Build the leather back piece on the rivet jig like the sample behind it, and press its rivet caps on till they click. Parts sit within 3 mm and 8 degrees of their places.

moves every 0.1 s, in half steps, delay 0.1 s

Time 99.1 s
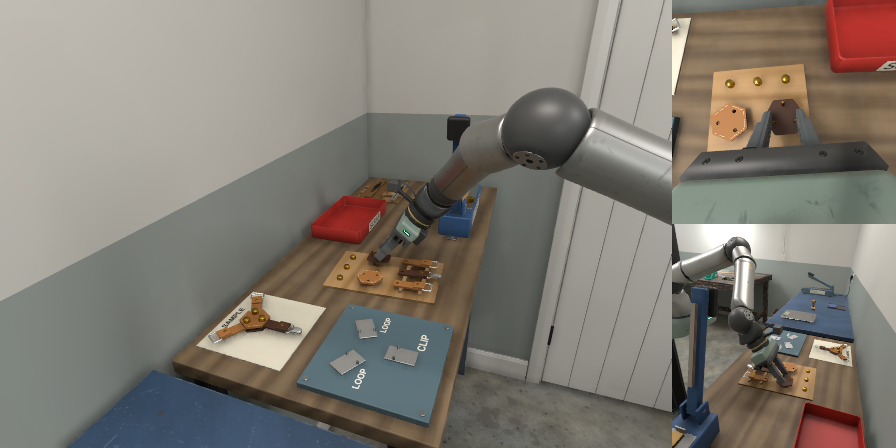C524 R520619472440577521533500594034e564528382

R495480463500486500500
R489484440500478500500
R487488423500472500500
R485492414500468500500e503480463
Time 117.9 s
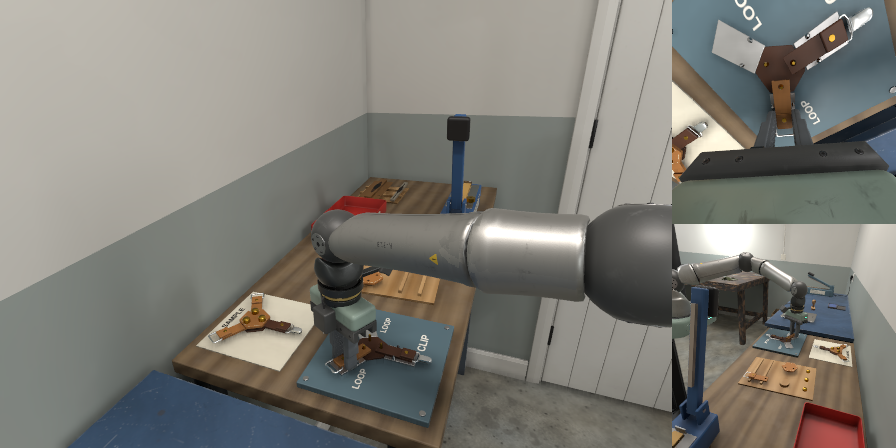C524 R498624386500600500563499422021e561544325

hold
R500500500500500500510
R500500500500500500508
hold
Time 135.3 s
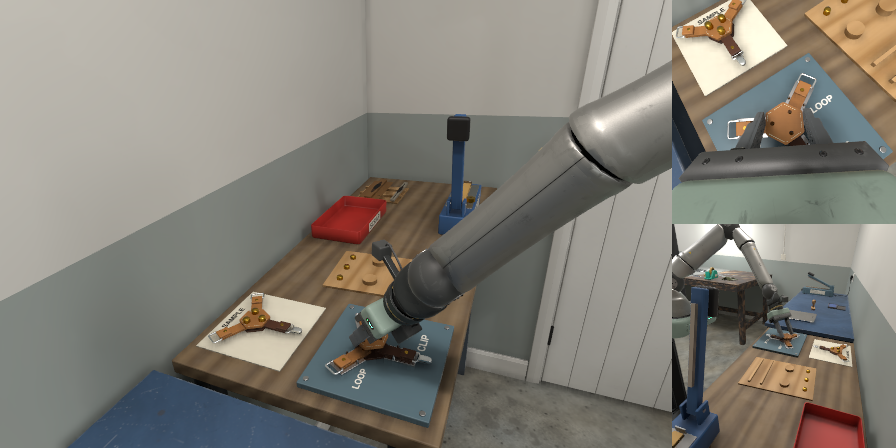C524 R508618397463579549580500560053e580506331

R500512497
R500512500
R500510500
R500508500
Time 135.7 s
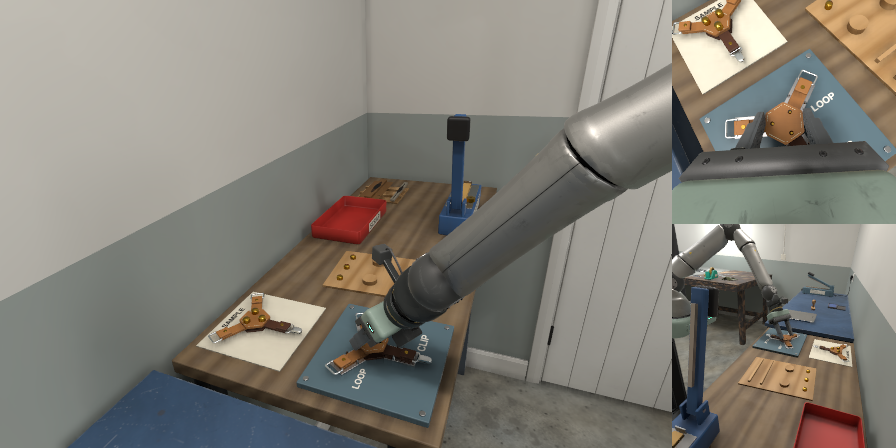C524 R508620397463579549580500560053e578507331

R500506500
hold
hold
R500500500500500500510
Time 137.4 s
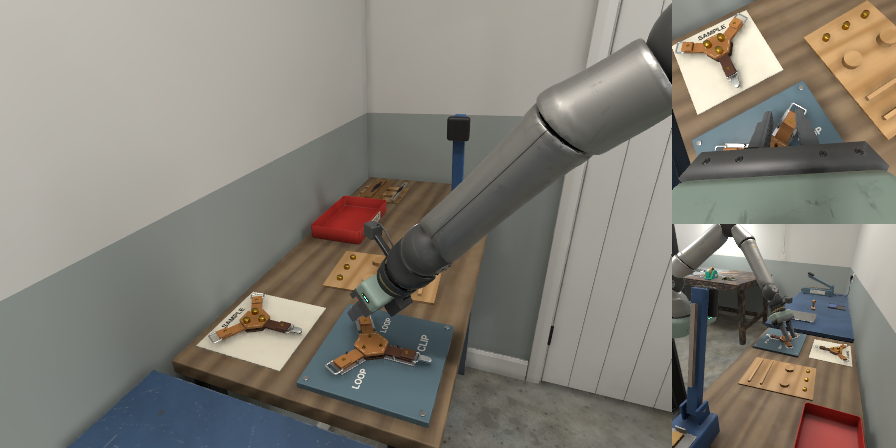C524 R505615412458578545573500568031e578504343

R478496597500480503500
R476500596500482503500
R478502595503482503500
R479506593503480503500
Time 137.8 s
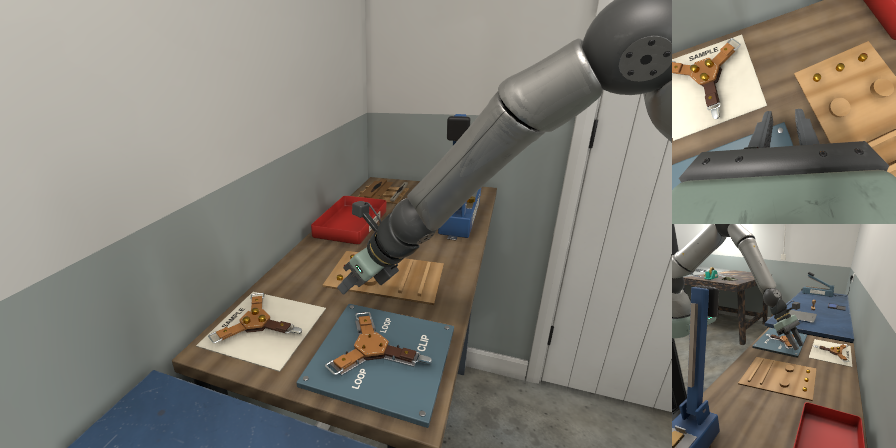C524 R500615433451577540563500578031e577504366

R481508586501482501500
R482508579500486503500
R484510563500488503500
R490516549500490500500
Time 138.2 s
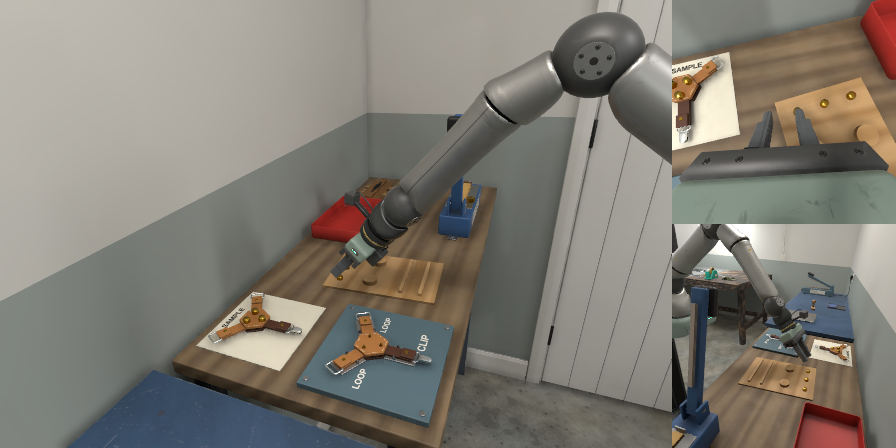C524 R495617451445576534552500585031e582508393

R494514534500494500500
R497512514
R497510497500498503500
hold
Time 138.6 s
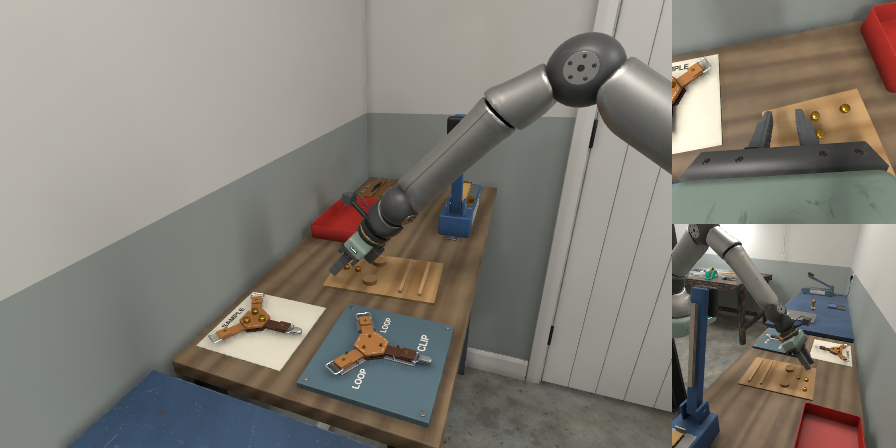C524 R494620457443576532549500587031e588514408

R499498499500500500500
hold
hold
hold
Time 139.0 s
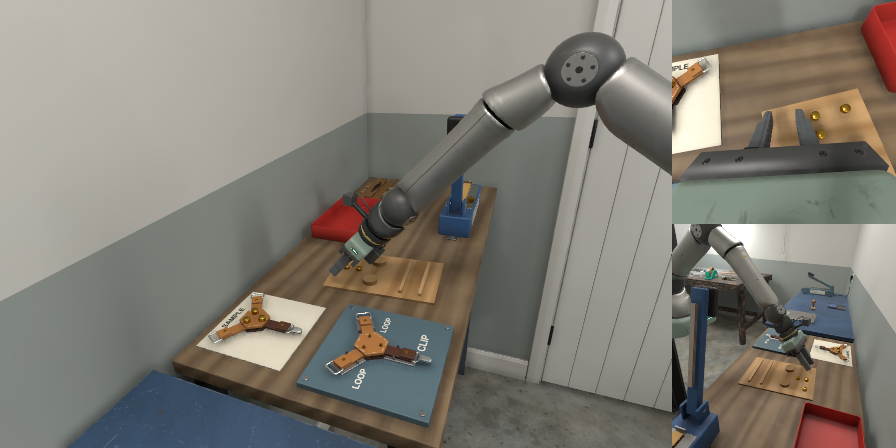C524 R494620457443576532549500587031e586514407

hold
R513500510
R524498521
R538498533
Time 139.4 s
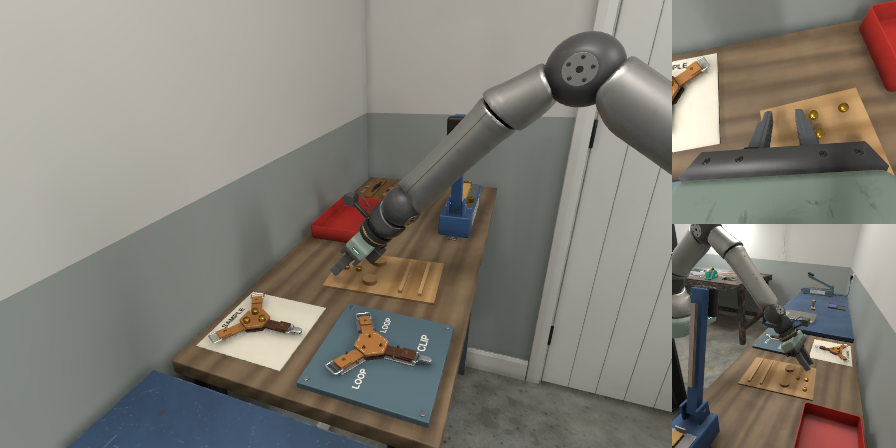C524 R496620458443576532549500587031e586514407

R545500537499500499500
R539502531
R528504526
R510504507
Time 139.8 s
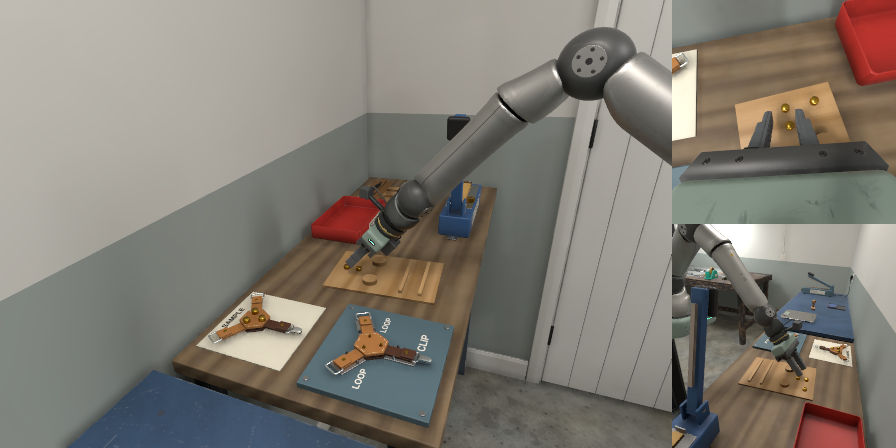C524 R504620466444576532549500587031e594513414

hold
R501500501
hold
hold
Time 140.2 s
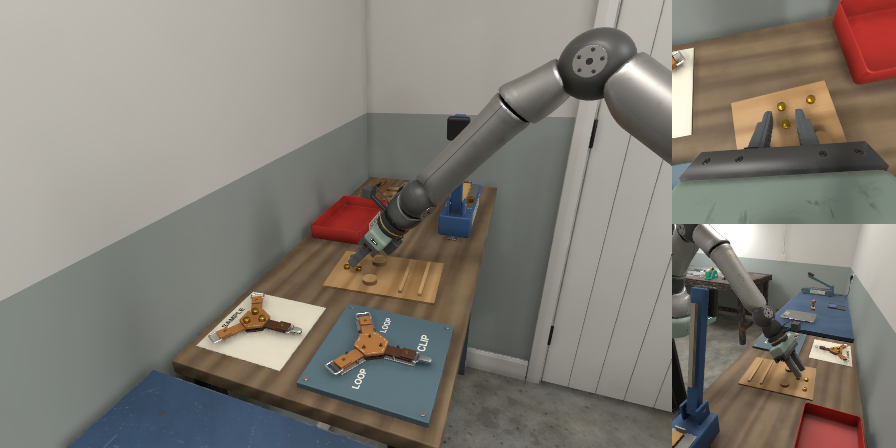C524 R505620466444576532549500587031e595513415

R501504501
R501510501
R500516500e480506486
R500518500e478508483
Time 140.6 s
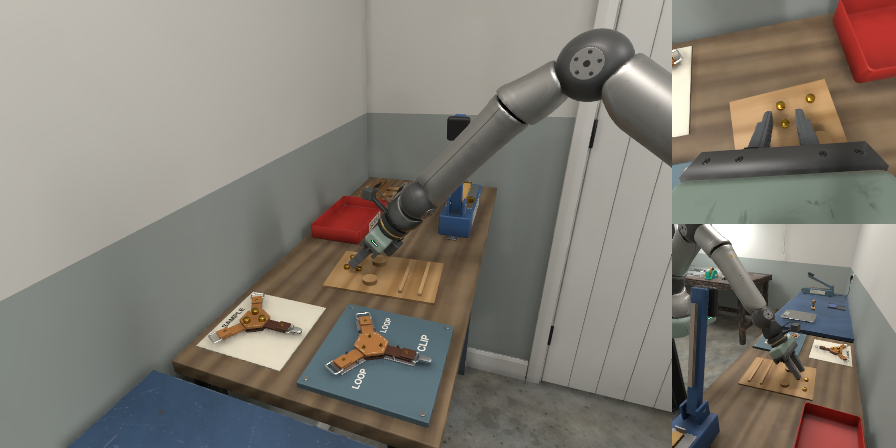C524 R505622466444576531549500587031e593513414

R501514501e479506484
R500510500
hold
hold
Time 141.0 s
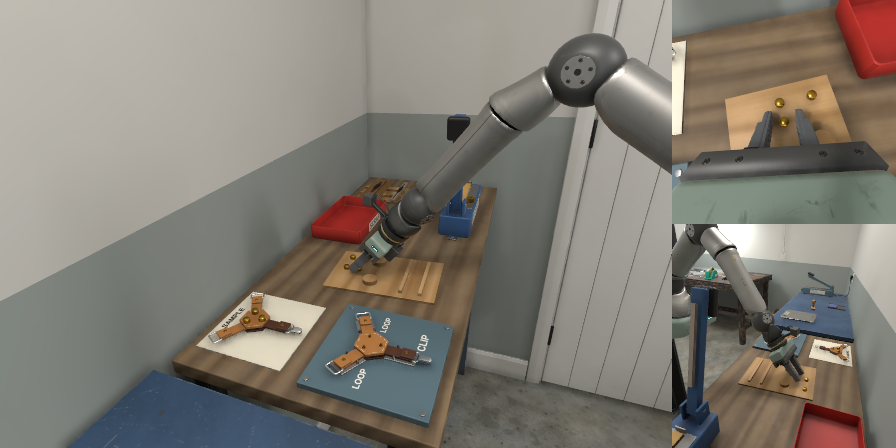C524 R505625466444576531549500587031e589515411

hold
R500500500500500500469
hold
hold
hold
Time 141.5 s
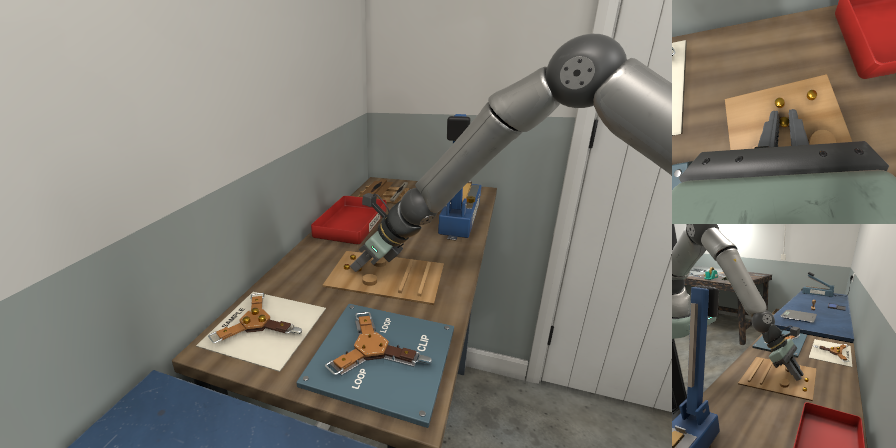C524 R505625466444576531549500587014e589515410

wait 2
R500488500
R500472497
R503462483
R505464462500502500500
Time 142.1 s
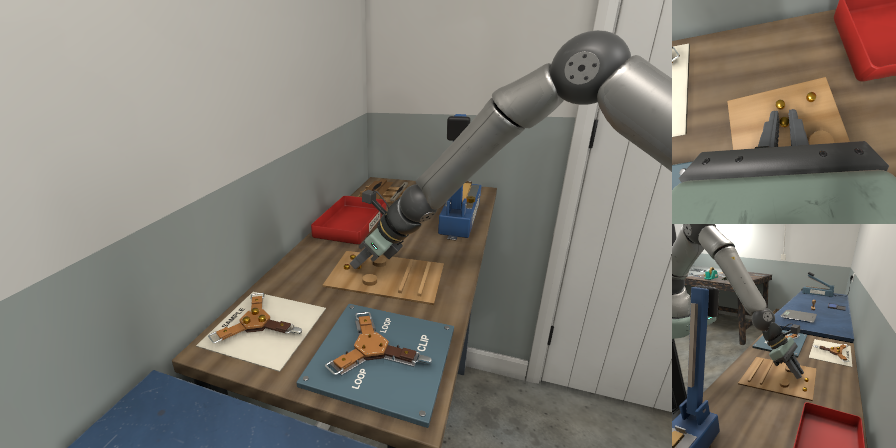C524 R505622466444576532549500587014e592513412

R505470434
R507476412500504500500
R508480408
R509486407501504499500
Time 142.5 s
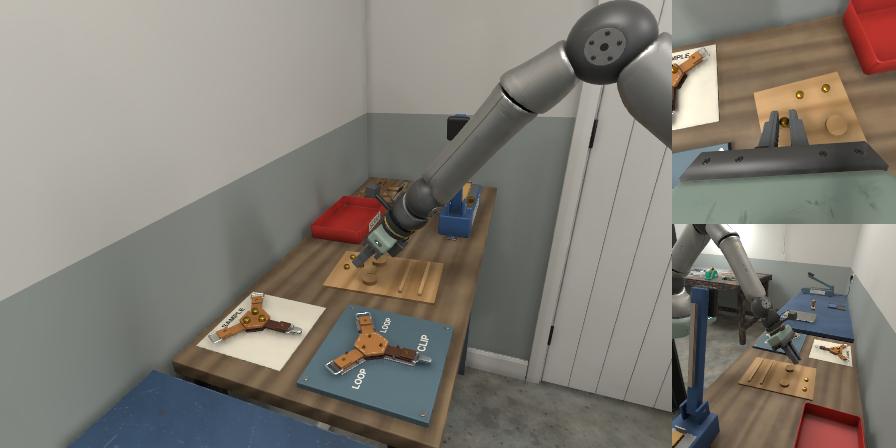C524 R507615453444576532550501587014e587504394

R509490404500506497500
R507494401
R509498404500504500500
R509500404500504500500
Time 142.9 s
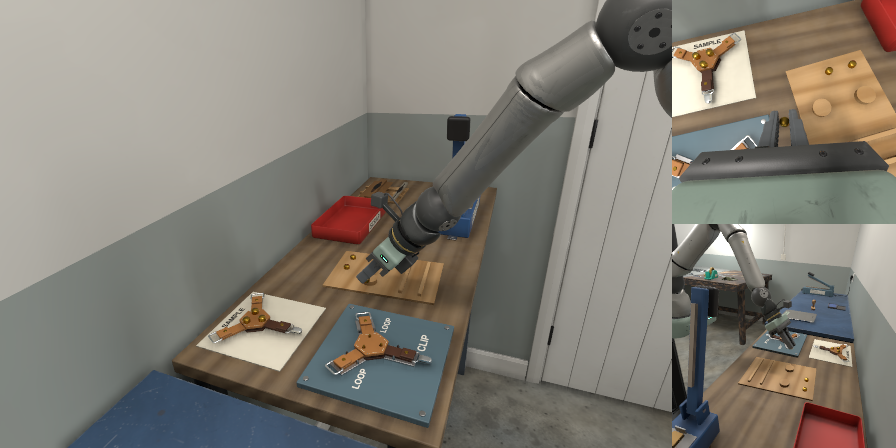C524 R508612432445577534553500585014e583499371

R507500401500504500500
R508504402500504500500
R508508405500504500500
R508510414500504500500
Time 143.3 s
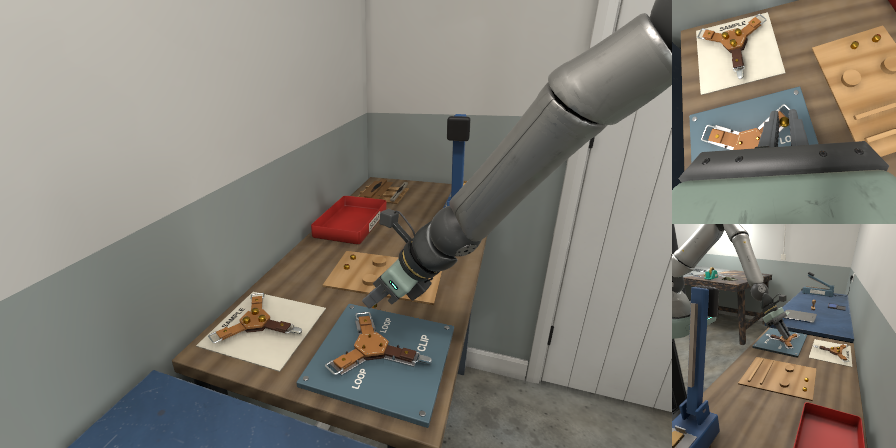C524 R511612410446576535555500583014e583498348

R505514434
R503518455501502499500
R500518477
R501514493
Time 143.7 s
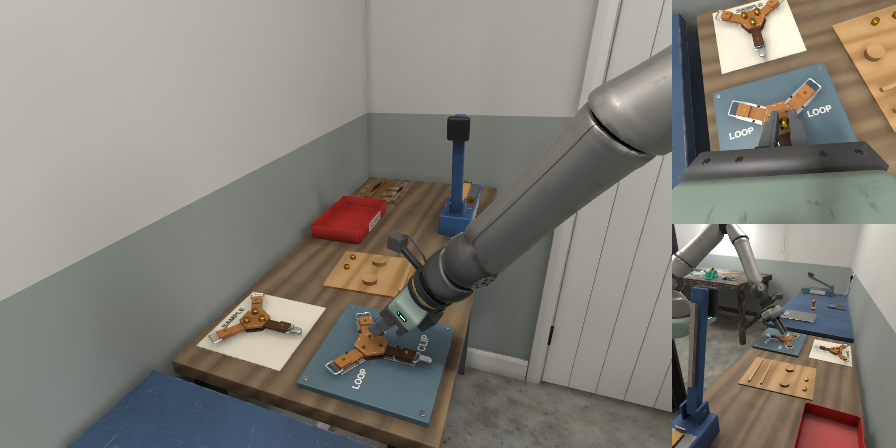C524 R512615395447576537557500582014e584501333

R500508500
hold
hold
hold
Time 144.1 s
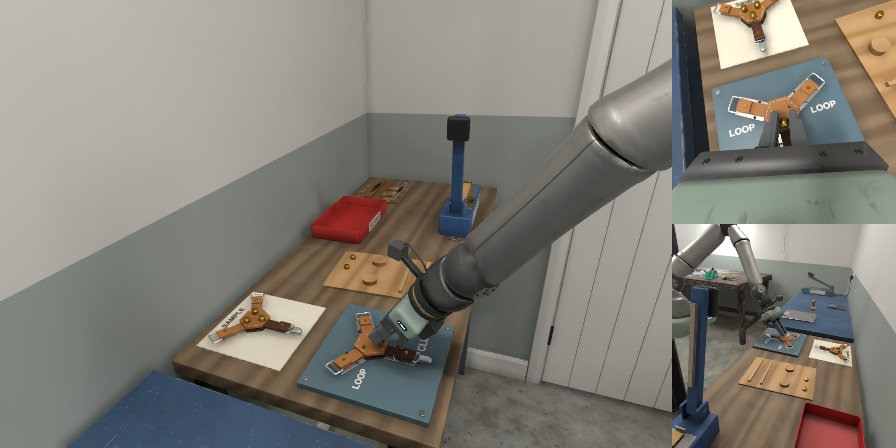C524 R512617395447576537557500582014e583502331

R501502499499500501500
R501506499
R501510499
R500510500
R500508500
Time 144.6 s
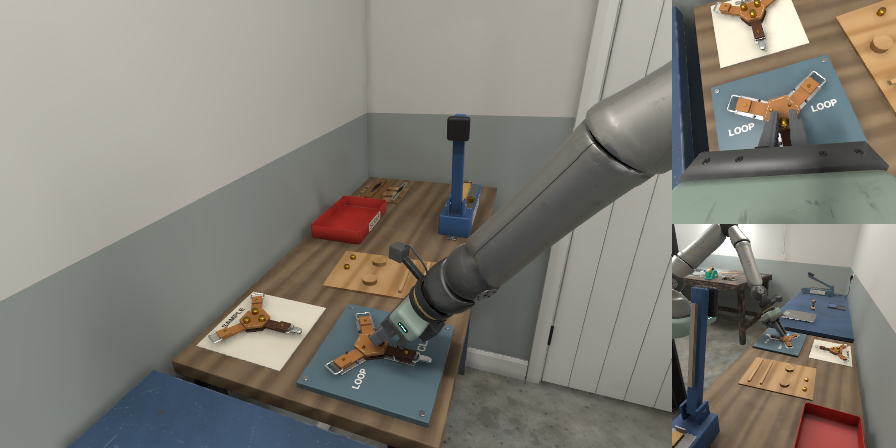C524 R512618394447576537557501582014e582503331

R500506500
hold
hold
R500502500499500499510
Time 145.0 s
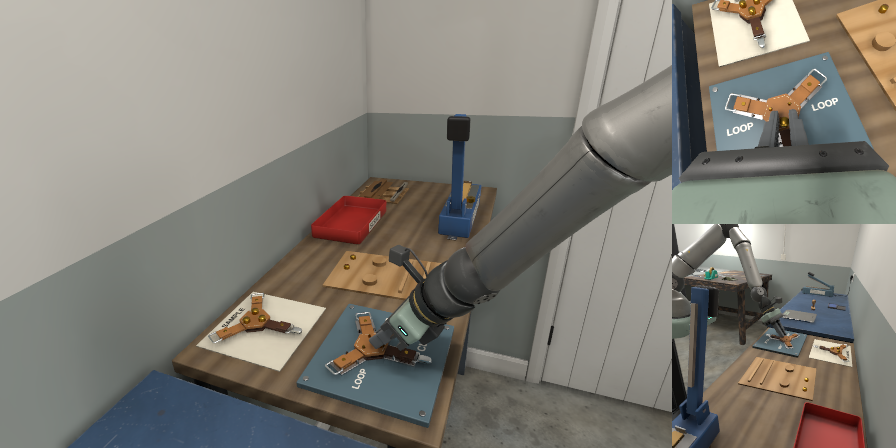C524 R512620394447576537557501582014e581504331

R500502500499500499508
hold
hold
hold
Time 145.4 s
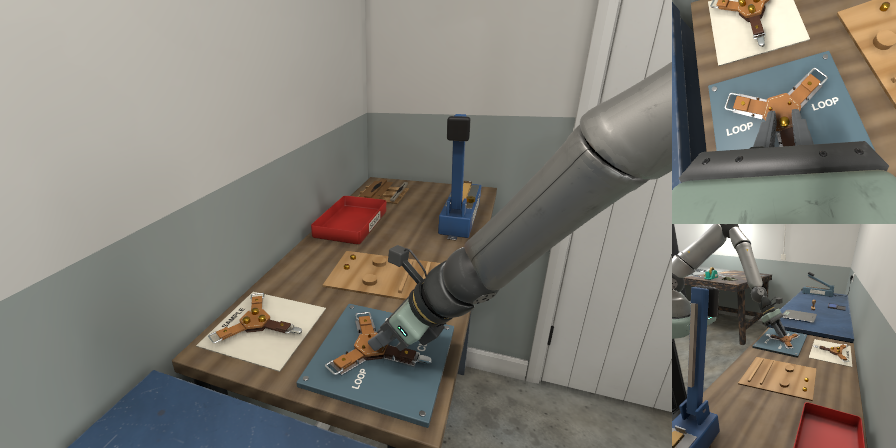C524 R512620394447577536557501582022e581504331

hold
R500488500
R500478503
R497476520
R493482541500498500509
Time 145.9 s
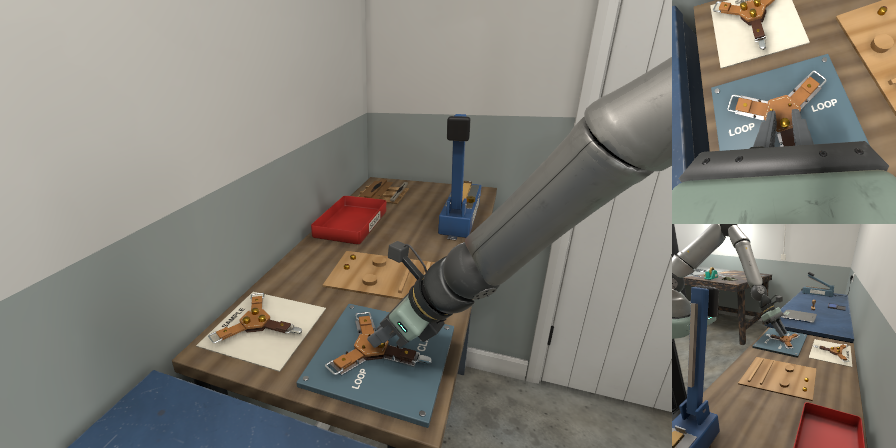C524 R512617394447577536557501582022e583502332

R487488566
R484490583e488494582
R482494596501500501500e488498593
R483496600501498501500e491502596
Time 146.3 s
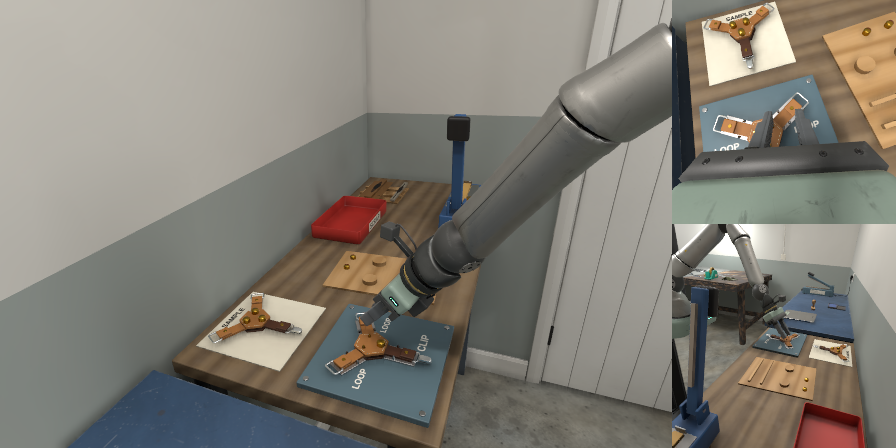C524 R509614408447577536557501582031e581500346

R482498602e493506599
R482498602e499510602
R482500602e505514605
R482502602501498501500e510518608
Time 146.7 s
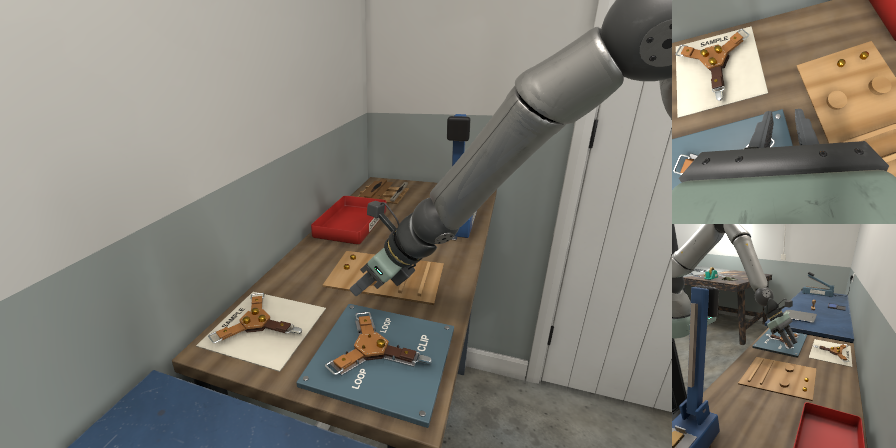C524 R505614430446576536556500583031e580501367

R482504602
R483506600
R483510597500498500500
R485512593
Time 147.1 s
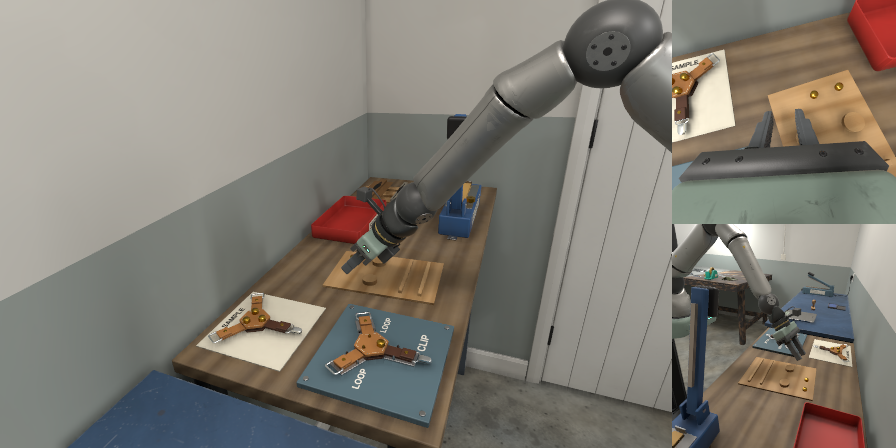C524 R501615452446576536555500583031e584506392

R488516573500500503500
R492518547
R494518520
R500514508
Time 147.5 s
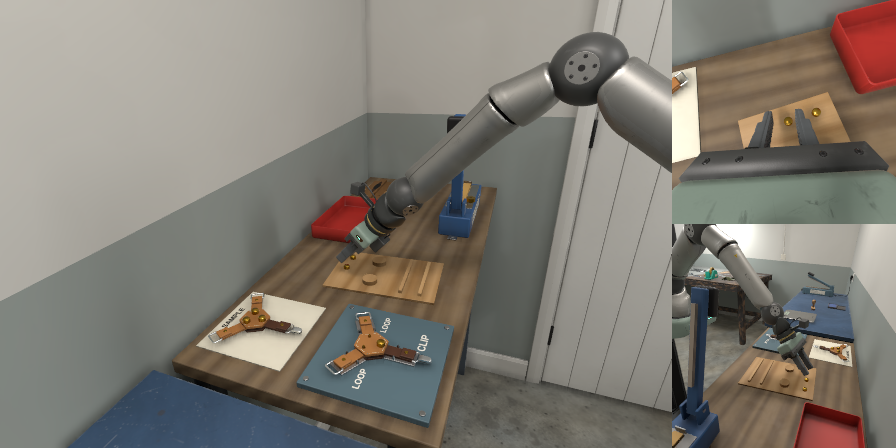C524 R499618468445575536555500584031e590515412

R499508499
R499502499
hold
hold
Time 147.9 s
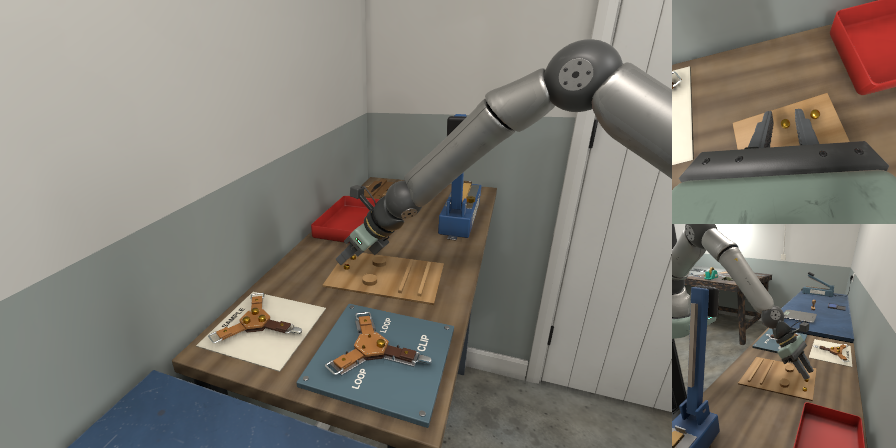C524 R498620469445575536555500584031e589516413

R500506500500498500500
R501510501
R501514501
R499516499
R499516499
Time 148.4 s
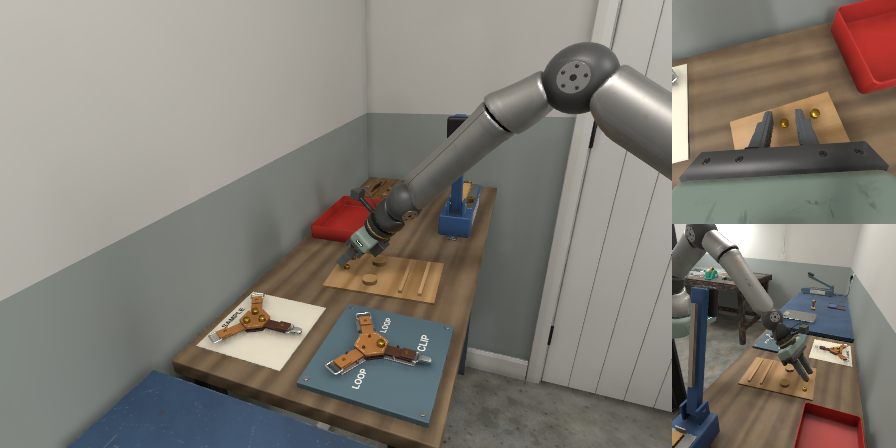C524 R499622469445575535554500584031e588517413

R501512501
R500506500
hold
hold
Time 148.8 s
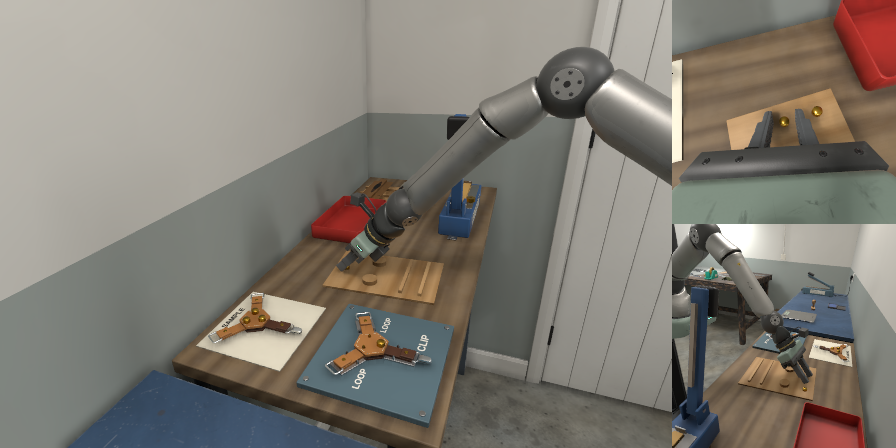C524 R498625469445575535554500584031e586519412

R500500500501500499469
hold
hold
hold
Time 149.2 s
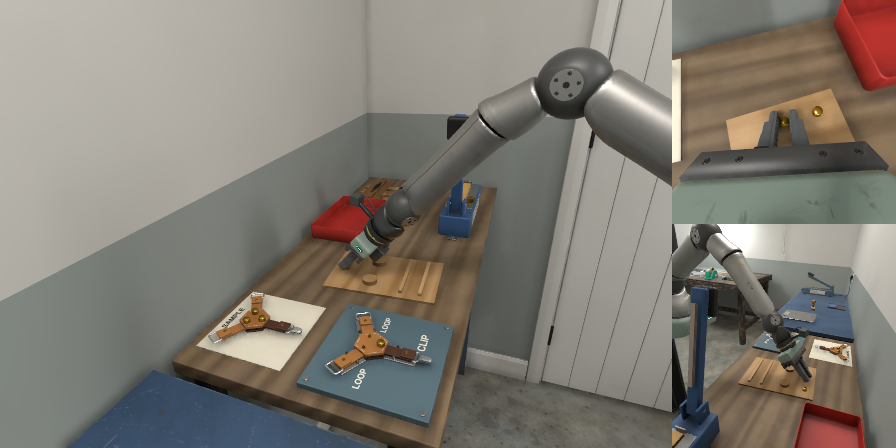C524 R498625469445575536554499584014e586519411

hold
R500500500
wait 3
R500486500
R500472497
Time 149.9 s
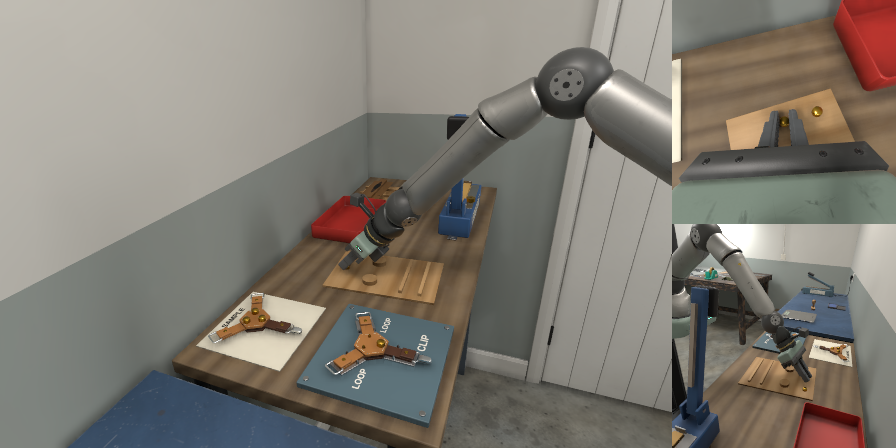C524 R498625469445575536554499584014e586519411

R502464482500504500500
R505464459500506500500
R504468429500510500500
R507476412500514500500
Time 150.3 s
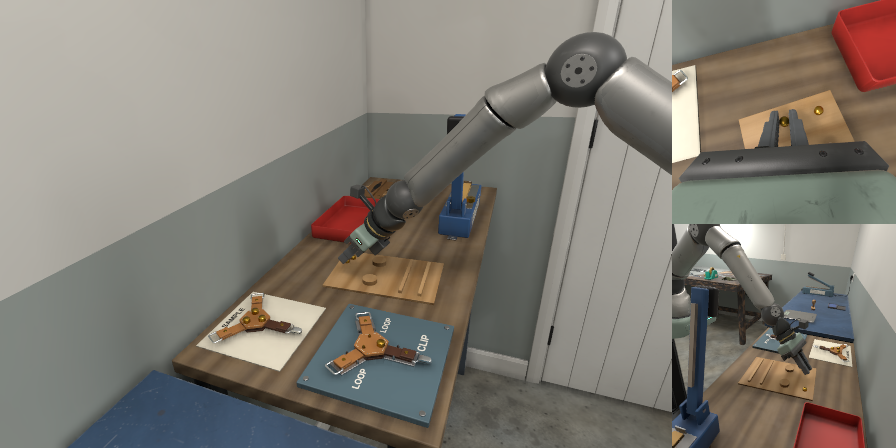C524 R499618464445575537556500583014e587513406

R507482401501514499500
R509484401501516499500
R509488401500516500500
R509494398500516500500
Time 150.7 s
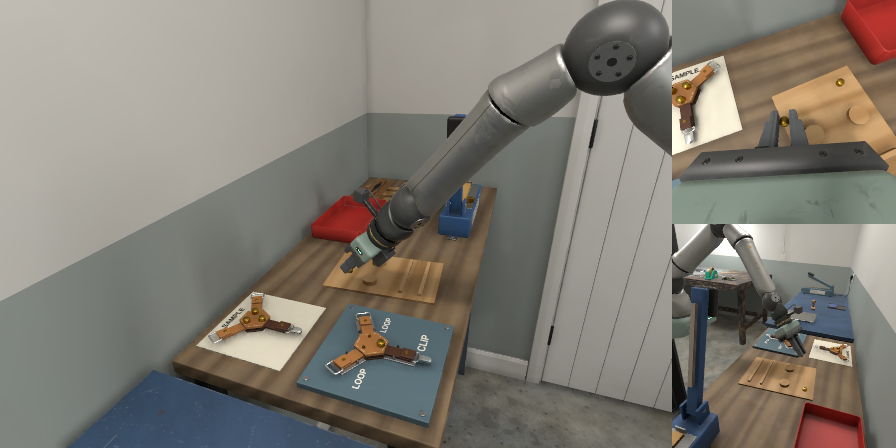C524 R500613444449575542564500577014e577505376

R509498398501516499500
R508500400500516497500
R508502400499514499500
R508504400500514500500
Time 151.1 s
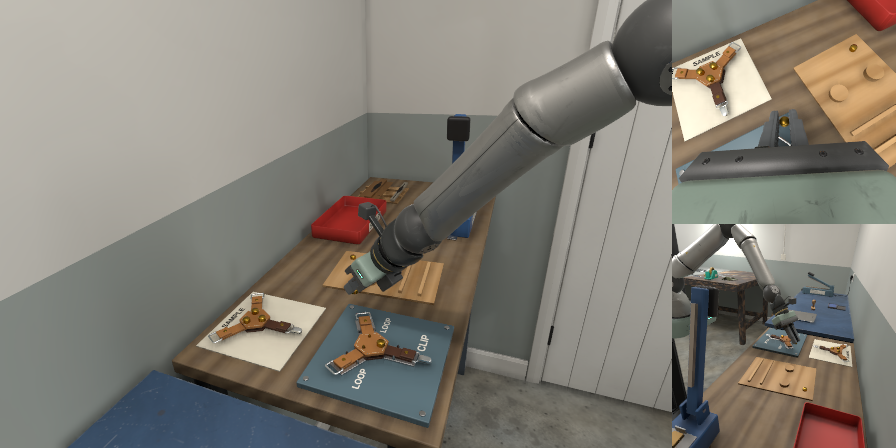C524 R502612422455575548573500568014e576505350

R508508400500514500500
R508510408501514499500
R506514429501512499500
R503518452500508500500
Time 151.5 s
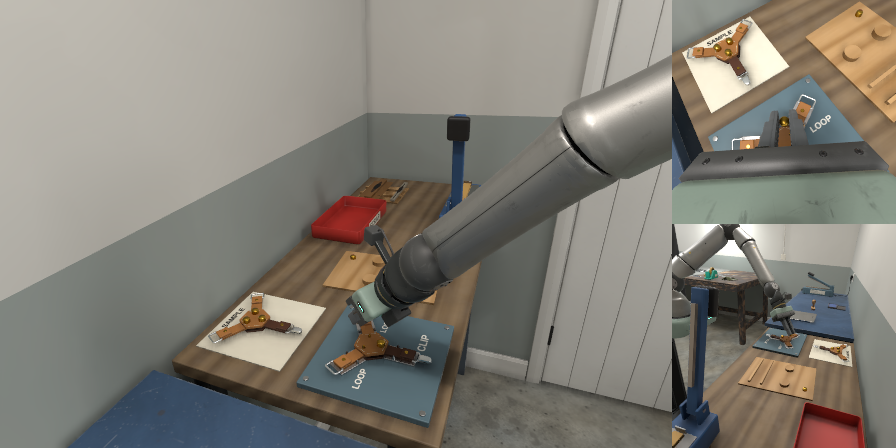C524 R504613401461575553580500560014e579507329

R502518476
R501514493
R500508500
hold
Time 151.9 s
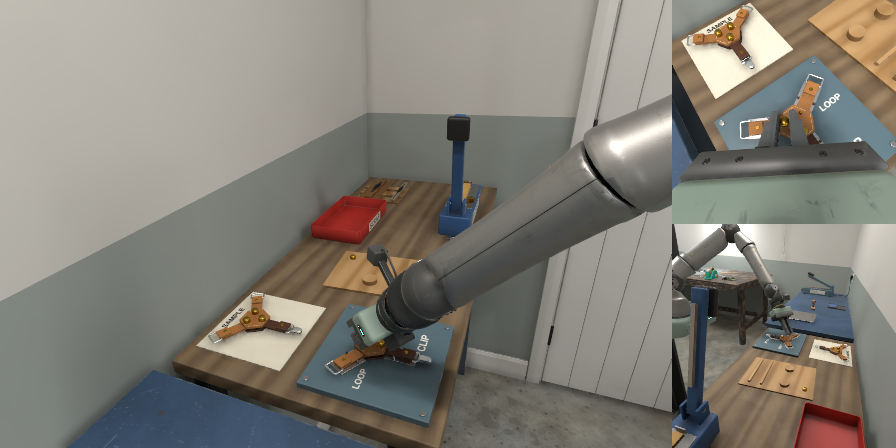C524 R505617394462575554582500557014e579510323

hold
R500504500
R500506500
R500508500
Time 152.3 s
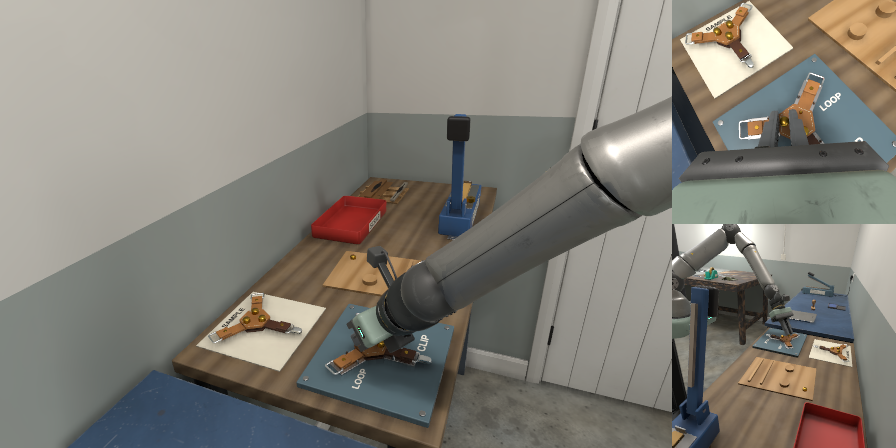C524 R505618394462575554582500557014e579510323

R500510500499500499500
R500510500
R500506500
hold
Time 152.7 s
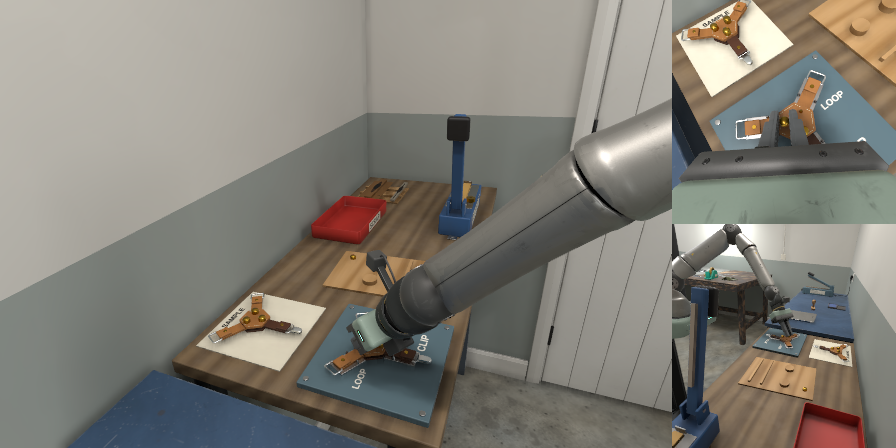C524 R505620394463576553582500557014e578511323

hold
R500502500500500500510
R500502500500500500508
hold
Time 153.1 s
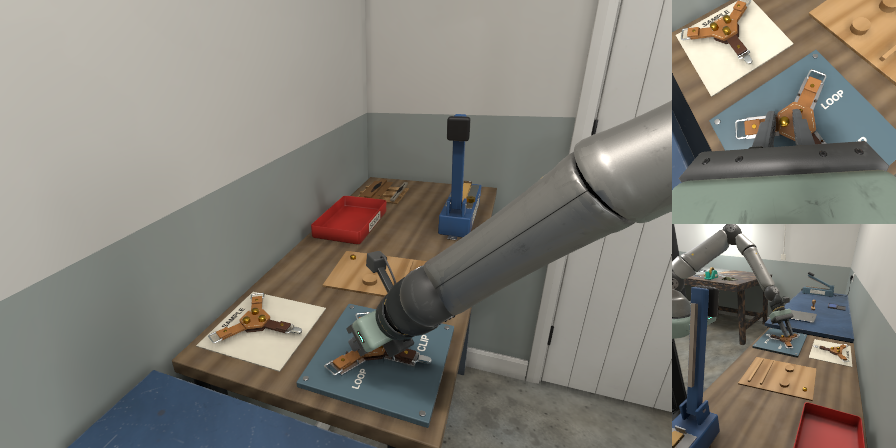C524 R505620394463576554582500557024e578512323

hold
hold
hold
R500488500
R500478503
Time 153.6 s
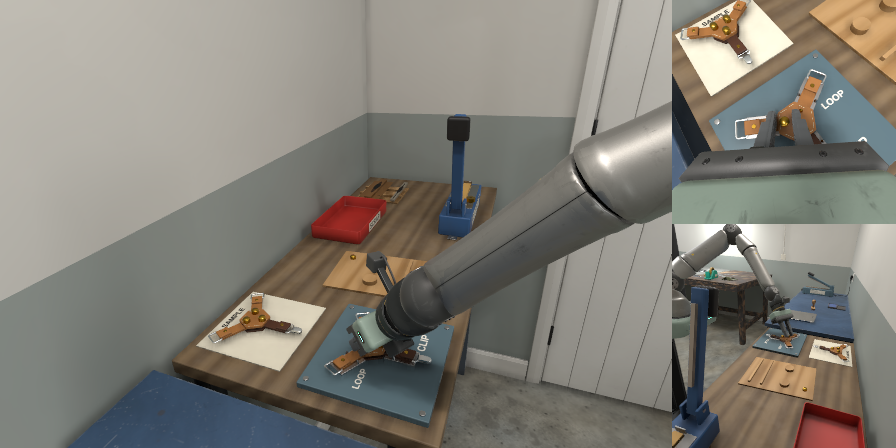C524 R505620394463576554582499557022e578512323

R500476520500498500500
R498482541500496500509
R499488568500494500500
R498490586501490501500
